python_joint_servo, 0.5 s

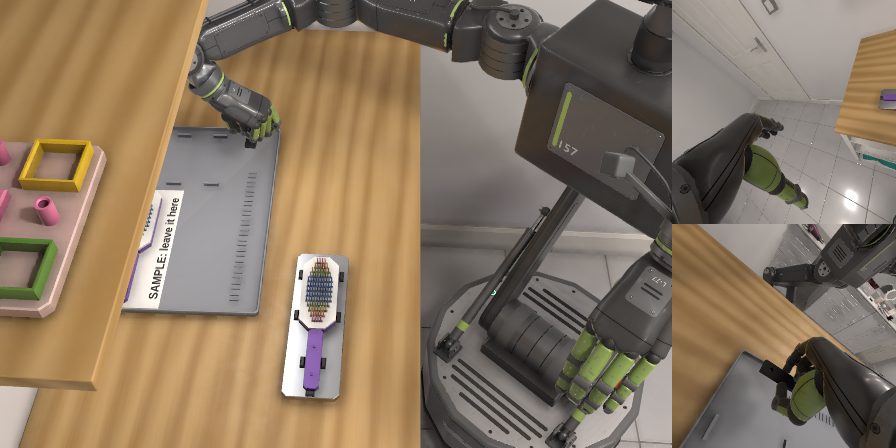R joints 85 76 -90 61 114 -114 -140, 340 -546 66, 1 0 -100, -62 78 -1, 7, tips 18 31 106, 18 62 108, 7 44 67, -10 40 60, -21 40 54. L joints 118 48 -76 105 86 -98 55, 463 200 352, 0 0 -100, -100 0 0, 96, tips 15 12 123, 21 -106 124, 4 -106 125, -13 -107 122, -28 -104 102. Torso joints 339. Base. Camera 938 278 1087, -43 -44 -79, -70 71 -1
right.servo_j([1.487, 1.324, -1.577, 1.065, 1.995, -1.985, -2.438])
right.gripper.move(0.007)
right.move_thumb(0.018, 0.031, 0.106)
right.move_index(0.018, 0.062, 0.108)
right.move_middle(0.007, 0.044, 0.067)
right.move_ring(-0.010, 0.040, 0.060)
right.move_little(-0.021, 0.040, 0.054)
left.servo_j([2.054, 0.844, -1.326, 1.827, 1.497, -1.716, 0.966])
left.gripper.move(0.096)
left.move_thumb(0.015, 0.012, 0.123)
left.move_index(0.021, -0.106, 0.124)
left.move_middle(0.004, -0.106, 0.125)
left.move_ring(-0.013, -0.107, 0.122)
left.move_little(-0.028, -0.104, 0.102)
torso.move(0.339)
base.move(0.000, 0.000, 0.000)

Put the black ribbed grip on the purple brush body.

right.servo_j([1.485, 1.405, -1.542, 1.321, 2.213, -1.578, -1.696])
right.gripper.move(0.000)
right.move_thumb(0.018, 0.035, 0.104)
right.move_index(0.019, 0.055, 0.104)
right.move_middle(0.007, 0.045, 0.063)
right.move_ring(-0.010, 0.042, 0.057)
right.move_little(-0.021, 0.041, 0.051)
left.servo_j([2.050, 0.846, -1.327, 1.833, 1.495, -1.713, 0.969])
torso.move(0.341)
